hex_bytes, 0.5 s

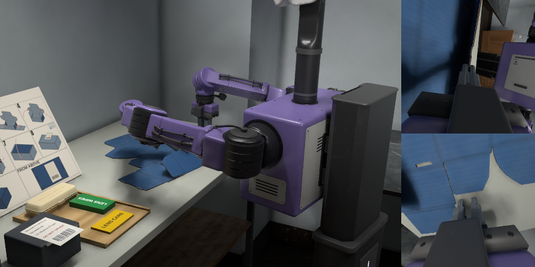R 21 615 1783, 0 100 0, -78 0 63, 16. L -48 585 1539, 83 53 -18, 44 -82 -37, 3. Base. Camera 1475, 0 33 95, 100 -1 0

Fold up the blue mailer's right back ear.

800800800800800800D52800800800800800800FFF800800800
